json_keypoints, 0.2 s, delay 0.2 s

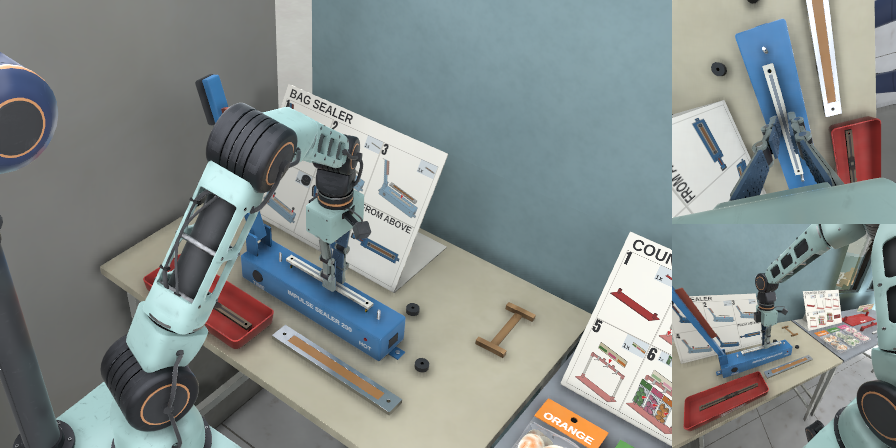R 501 33 101, 0 0 -100, -100 5 0, 15. Base. Camera -425 -657 1143, 63 47 -62, 61 -80 1
{"arm": {"points": [501.1, 33.7, 220.6, 518.1, 32.5, 100.5, 483.2, 34.3, 100.7]}, "base": [0.0, 0.0, 0.000]}

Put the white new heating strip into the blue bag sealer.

{"arm": {"points": [499.8, 34.2, 208.3, 513.3, 33.2, 88.2, 485.2, 34.6, 88.3]}}
